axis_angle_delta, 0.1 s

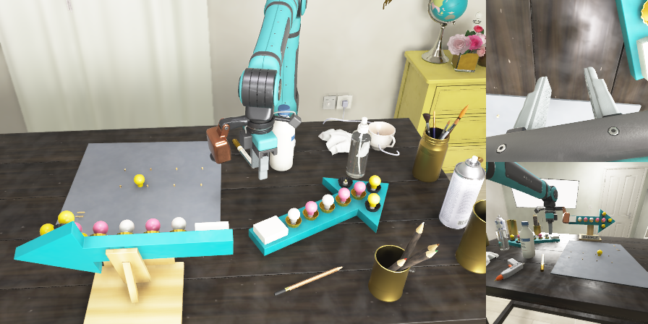R 654 93 109, 0 1 -100, 77 63 1, 40. Camera 1551 369 834, -75 -27 -60, -33 94 0

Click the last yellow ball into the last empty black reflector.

position: 1.1 -7.8 -0.3; rotation: -0.20 0.01 0.98 2.6
